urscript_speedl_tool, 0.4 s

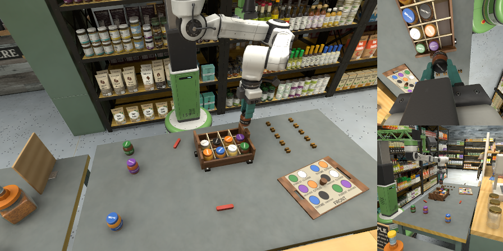R 199 507 642, 0 100 0, -17 0 99, 35. Base. Camera 689, -4 66 75, 100 7 0

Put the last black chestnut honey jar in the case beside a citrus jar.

speedl(in_tool([0.157, 0.068, 0.073, 0.00, 0.00, 0.00]), a=5)
rq_move(254)
set_base([0.000, 0.000, 0.000])
